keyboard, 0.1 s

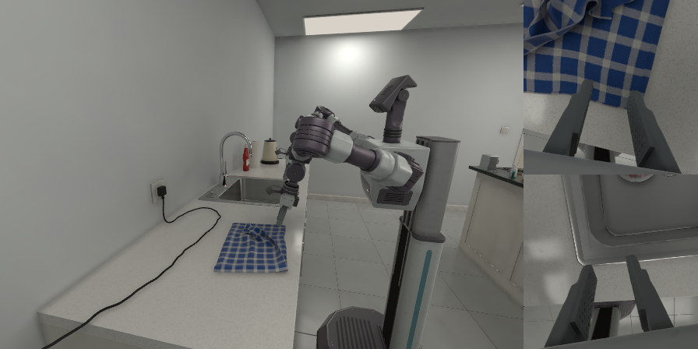R 128 347 1208, -25 97 0, 9 2 100, 36. L 75 436 874, -26 96 4, 13 0 99, 40. Camera 1387, 0 26 97, 100 -1 0

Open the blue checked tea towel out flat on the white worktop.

L> f7 w2 e1
